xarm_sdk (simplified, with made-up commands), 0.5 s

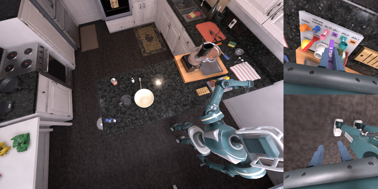R 3 -334 478, -8 26 -96, -21 94 28, 40. L 600 361 1082, 18 25 -95, -98 7 -17, 13. Base. Camera -532 385 2173, 11 31 -94, 90 -43 -4
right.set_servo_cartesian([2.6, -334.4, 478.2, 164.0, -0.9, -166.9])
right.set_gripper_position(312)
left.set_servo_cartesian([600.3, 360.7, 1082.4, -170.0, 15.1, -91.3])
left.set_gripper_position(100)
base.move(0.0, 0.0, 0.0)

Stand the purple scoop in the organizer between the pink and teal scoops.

right.set_servo_cartesian([2.6, -334.4, 478.2, 164.0, -0.8, -166.9])
left.set_servo_cartesian([607.4, 359.5, 1020.7, -180.0, 35.0, -99.5])
left.set_gripper_position(61)
base.move(0.1, 0.0, 0.0)
